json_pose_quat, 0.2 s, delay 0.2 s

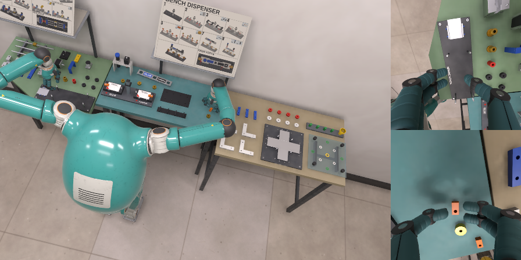R 504 -452 818, 0 -2 -100, -25 -97 2, 24, tips 0 -21 130, 12 20 131, -12 20 131. L 314 406 948, 1 0 -100, 98 -18 1, 30, tips 0 24 146, 12 -23 146, -12 -23 146. Base. Camera -600 -367 2462, 49 -1 -87, 21 -97 13
{"right": {"position": [0.504, -0.452, 0.818], "rotation": [0.008, 0.992, -0.128, 0.001], "gripper": 0.024, "thumb": [0.000, -0.021, 0.130], "index": [0.012, 0.020, 0.131], "middle": [-0.012, 0.020, 0.131]}, "left": {"position": [0.314, 0.406, 0.948], "rotation": [0.002, 0.769, 0.639, 0.002], "gripper": 0.030, "thumb": [0.000, 0.024, 0.146], "index": [0.012, -0.023, 0.146], "middle": [-0.012, -0.023, 0.146]}, "base": [0.000, 0.000, 0.000]}

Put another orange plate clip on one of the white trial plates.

{"right": {"position": [0.501, -0.452, 0.805], "rotation": [0.006, 0.990, -0.142, -0.002]}}
